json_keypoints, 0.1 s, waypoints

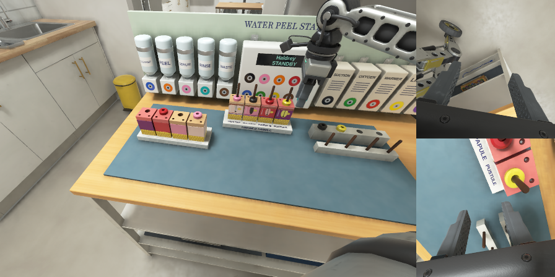R 445 -442 163, 0 0 -100, 77 -64 0, 43. L 200 420 255, 0 0 -100, 95 33 0, 64. Base. Head -20 45. Camera 116 -28 443, 67 -24 -71, -34 -94 0
{"right": {"points": [444.9, -441.8, 283.4, 421.0, -421.6, 163.4, 469.3, -461.8, 163.5]}, "left": {"points": [200.3, 420.2, 374.6, 240.2, 433.5, 254.6, 160.4, 406.0, 254.7]}, "base": [0.0, 0.0, 0.000], "head": [-0.349, 0.784]}

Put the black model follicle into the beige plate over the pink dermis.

{"right": {"points": [410.9, -535.6, 223.4, 386.9, -515.4, 103.4, 435.0, -555.9, 103.4]}, "left": {"points": [200.9, 420.6, 374.7, 240.9, 434.0, 254.7, 160.8, 407.0, 254.7]}, "head": [-0.347, 0.784]}
